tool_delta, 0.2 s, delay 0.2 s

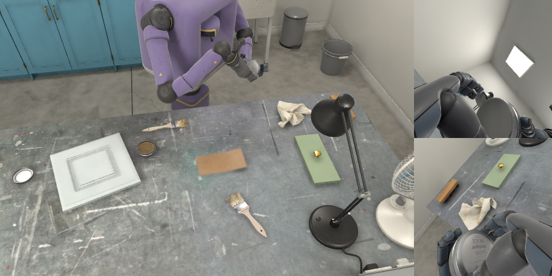R 190 893 1269, 43 53 73, 45 58 -68, 74, tips 17 -7 105, 26 83 107, 7 83 107. L 211 917 1308, -39 -52 -76, -92 22 32, 83, tips 17 15 102, 26 -95 105, 7 -95 105. Camera 2010, 0 73 69, 100 1 0

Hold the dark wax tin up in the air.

R500500500500500500485t504561492i500458488m500474496 L500500523t500500500i500500500m500500500
